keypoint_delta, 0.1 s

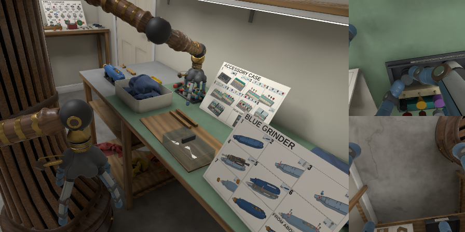R -231 606 541, 0 100 0, 34 0 94, 195, tips 0 -110 179, 109 0 179, 0 109 179, -109 0 179. L 162 627 1359, 0 100 0, -94 0 34, 18, tips 0 18 180, 116 0 177, 0 -19 180, -117 0 177. Base. Camera 663, 4 50 87, 100 -7 0

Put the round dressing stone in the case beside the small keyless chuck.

R500500500500500500500500500 L500500500496500502504500498t500501500i500500500m500499500r500500500 B500500500
